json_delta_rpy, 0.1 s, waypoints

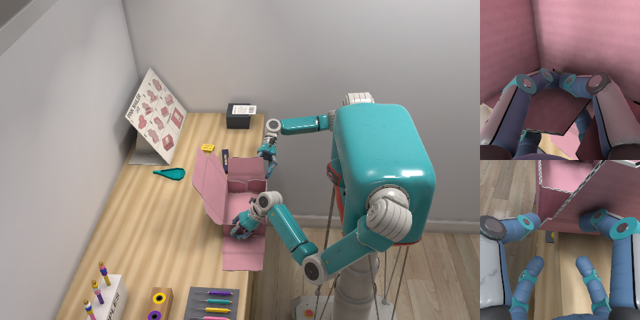R 377 -288 915, 23 89 -38, 83 -39 -41, 52, tips 0 -33 123, 32 0 123, 0 33 123, -33 0 123. L 483 3 870, 62 -1 -79, -58 -68 -44, 1, tips 0 6 122, 7 0 122, 0 -8 122, -8 0 122. Base. Camera 366 1164 2196, 5 -77 -64, -100 -3 -5

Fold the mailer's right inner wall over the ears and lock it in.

{"right": {"position": {"x": 11.8, "y": 4.7, "z": 1.2}, "rotation": {"roll": -0.9, "pitch": 1.0, "yaw": 3.0}, "thumb": {"thumb_x": 0.0, "thumb_y": 0.3, "thumb_z": 0.4}, "index": {"index_x": 3.0, "index_y": 0.0, "index_z": 0.9}, "middle": {"middle_x": 0.0, "middle_y": -0.6, "middle_z": 0.0}, "ring": {"ring_x": -0.1, "ring_y": 0.0, "ring_z": -0.1}}, "left": {"position": {"x": -1.0, "y": 0.1, "z": -11.6}, "rotation": {"roll": 0.2, "pitch": 0.7, "yaw": -0.2}, "grip": 0.00, "thumb": {"thumb_x": 0.0, "thumb_y": -25.0, "thumb_z": -21.0}, "index": {"index_x": -37.9, "index_y": 0.0, "index_z": -38.9}, "middle": {"middle_x": 0.0, "middle_y": 37.2, "middle_z": -37.3}, "ring": {"ring_x": 34.7, "ring_y": 0.0, "ring_z": -34.8}}, "base": {"forward": -0.2, "left": 0.0, "turn_left": 0.0}}
